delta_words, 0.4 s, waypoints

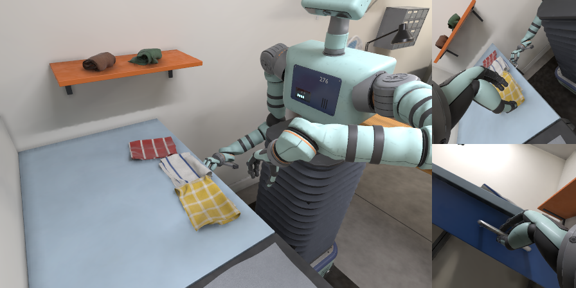R -28 707 862, -42 45 -78, -42 -87 -28, 0, tips 13 37 102, 19 47 105, 3 39 103. L 138 442 534, 0 100 0, 57 0 -82, 36, tips 13 -15 104, 18 -64 106, 3 -64 105. Base. Camera 1414, 2 53 85, 100 -3 0

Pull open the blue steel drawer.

R right 18 up 1 away 11 tipaway 0t503522488i497481490m500496497 L right 2 up 1 away 1 tipaway 0 close 1t500500500i500500500m500500500 B500500500
